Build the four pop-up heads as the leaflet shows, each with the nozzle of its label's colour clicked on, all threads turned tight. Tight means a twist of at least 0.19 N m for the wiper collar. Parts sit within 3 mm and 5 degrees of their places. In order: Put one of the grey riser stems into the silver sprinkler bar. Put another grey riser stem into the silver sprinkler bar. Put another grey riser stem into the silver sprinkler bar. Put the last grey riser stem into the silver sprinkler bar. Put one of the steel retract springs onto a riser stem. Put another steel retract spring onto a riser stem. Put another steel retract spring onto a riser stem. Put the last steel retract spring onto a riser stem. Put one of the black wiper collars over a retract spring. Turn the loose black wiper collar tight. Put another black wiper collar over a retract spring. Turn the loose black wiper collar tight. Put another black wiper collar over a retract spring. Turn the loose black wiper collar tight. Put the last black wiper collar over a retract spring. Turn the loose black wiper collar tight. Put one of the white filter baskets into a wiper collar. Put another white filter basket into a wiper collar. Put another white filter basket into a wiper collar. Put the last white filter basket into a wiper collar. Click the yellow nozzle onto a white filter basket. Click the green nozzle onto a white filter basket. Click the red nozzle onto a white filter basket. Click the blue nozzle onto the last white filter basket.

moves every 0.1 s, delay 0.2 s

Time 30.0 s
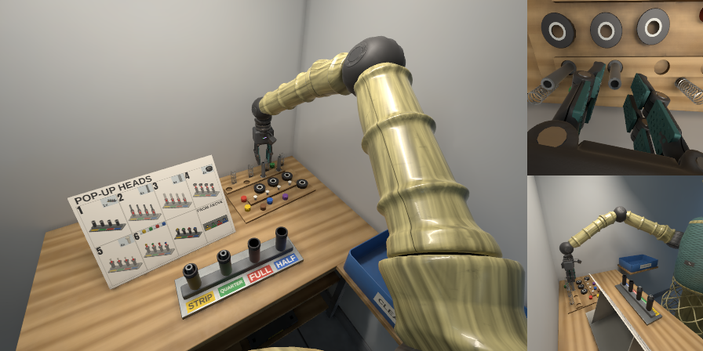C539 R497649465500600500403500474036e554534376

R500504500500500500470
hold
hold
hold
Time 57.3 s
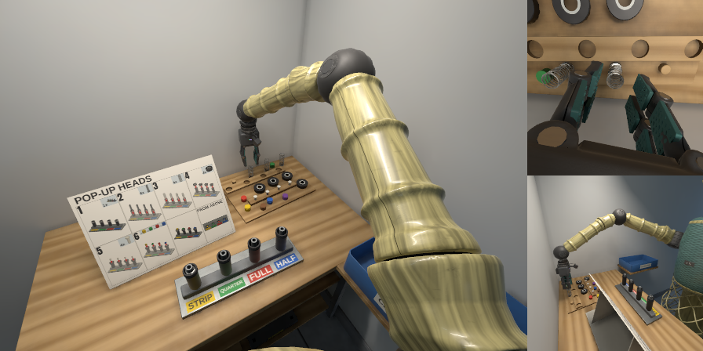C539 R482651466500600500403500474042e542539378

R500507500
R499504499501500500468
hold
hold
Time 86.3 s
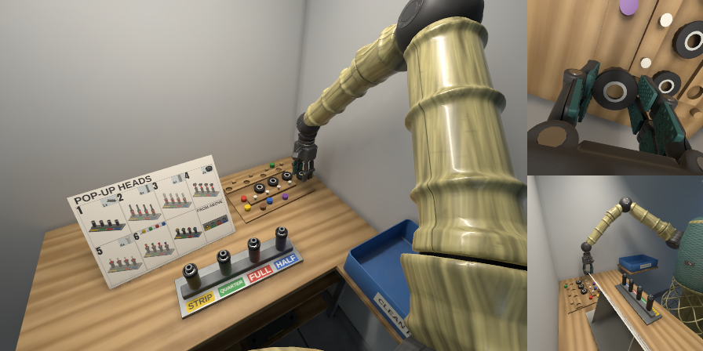C539 R538653442500600501437499578049e571511362

R474485439499450500500e522482479
R473484439498449500500e522485481
R473484439498448500500e521489483
R474485439499449500500e521491484
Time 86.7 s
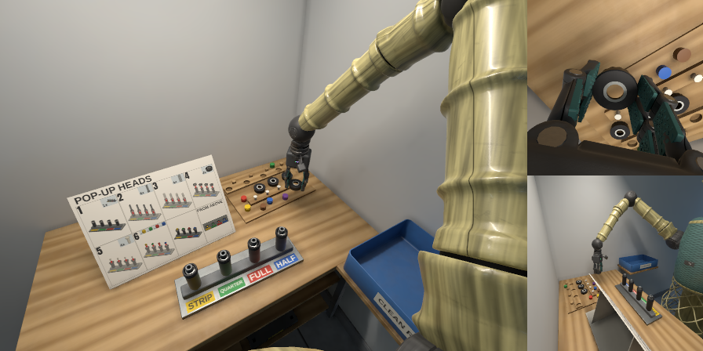C539 R527645416500600501402500519049e579500352

R474485439499451500500e518493486
R474485440499453500500e515494488
R476486445499460500500e510495490
R479488451499467500500e506495493
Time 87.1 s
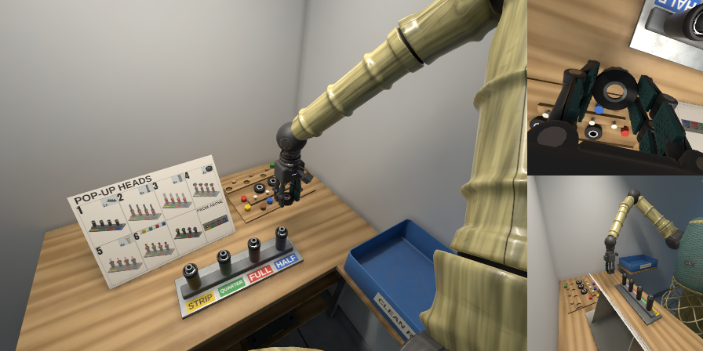C539 R518640393500600501411501454049e587495344

R483494460499475500500
R486501469499482500500
R491507481499489501500
R496510492499494501500
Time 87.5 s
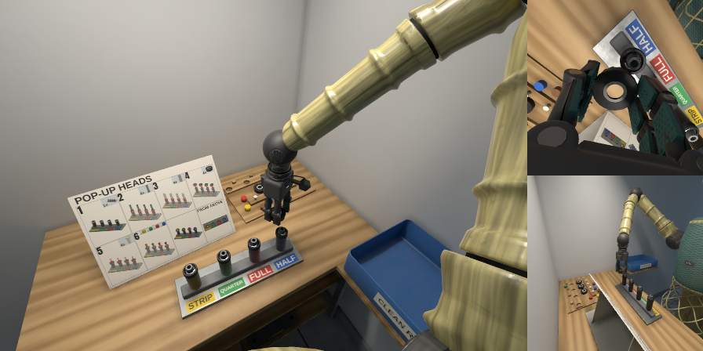C539 R509634371501600501449501414049e588492341

R499507498499497500500
hold
hold
hold
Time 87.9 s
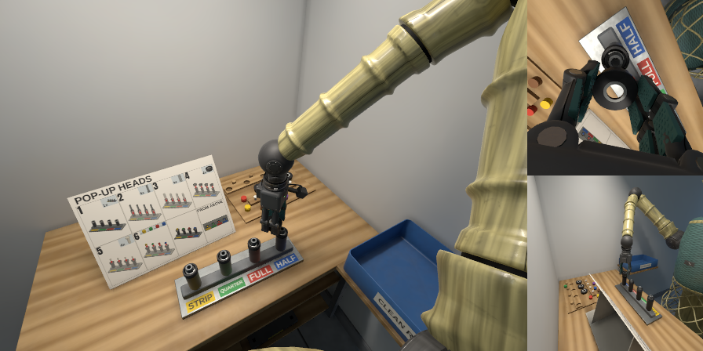C539 R506637364500600500463500407049e586493343

R507501499
R513502499
R515502498e515503496
R513503498e512504497
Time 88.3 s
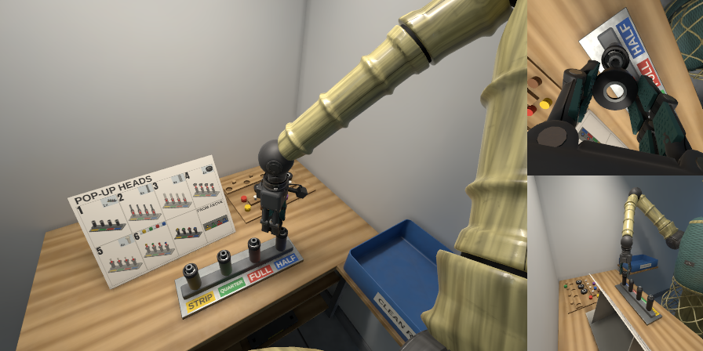C539 R507637364500600500463500407049e587493343

R508506498
R504507499
R501507500
R500507500
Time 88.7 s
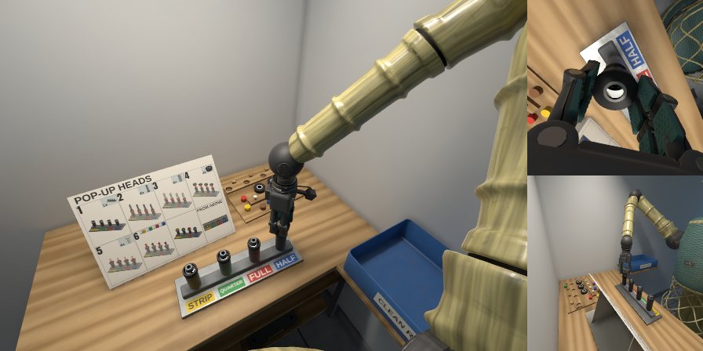C539 R512639363500600500463500407049e591494341

R500508500
R499507500
R499505499
R500504499
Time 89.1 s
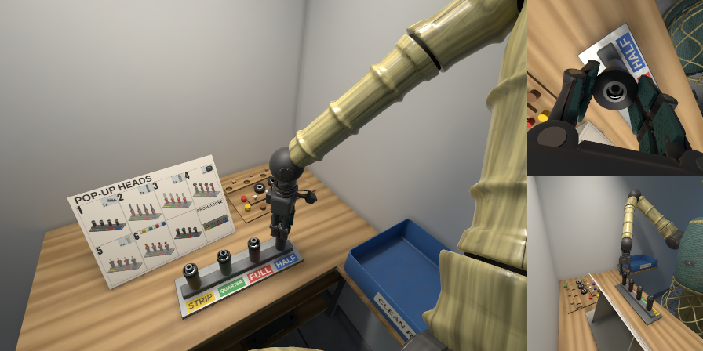C539 R513642363500600500463500407049e589495343

hold
hold
hold
R500500500500523500500e489492498
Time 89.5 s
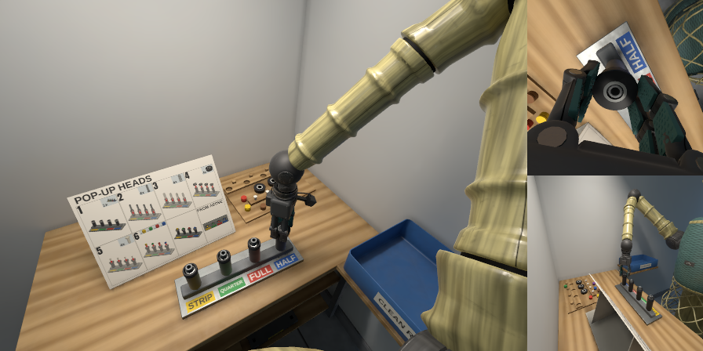C539 R512644363500600500463500407049e588495344

R500500500500547500500
R500500500500556500500e466478490
R500500500500556499500
R500500500500556499500e459478488
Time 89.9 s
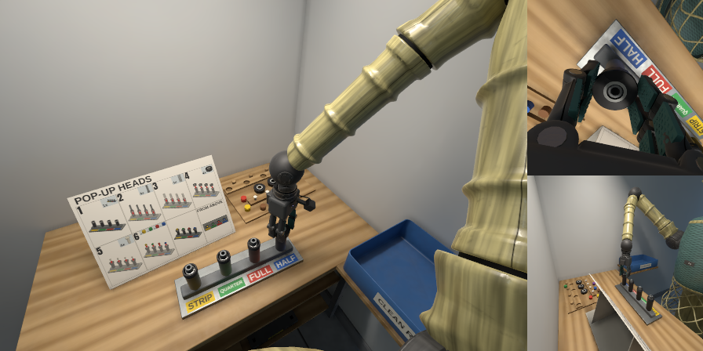C539 R512645363500600500434500425049e582492343

R500500500500556499500
R500500500500556500500
R500499500500556500500
R500499501500556499500e459487488
